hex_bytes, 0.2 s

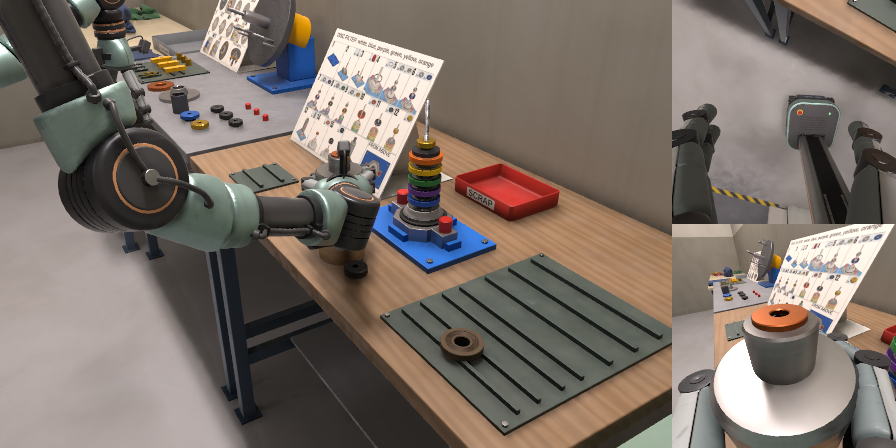R -10 418 938, -7 17 98, 100 1 7, 44, tips 0 -30 147, 12 32 148, -12 29 148. L -445 371 1196, 0 100 0, 76 0 -65, 126, tips 0 75 145, 12 -74 147, -12 -74 147. Base. Camera 550, -1 48 88, 100 3 0

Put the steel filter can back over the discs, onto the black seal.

8D38097CD800800800C4B800800800800800800800800800802804800800800800000800800800800800800800800800800800800
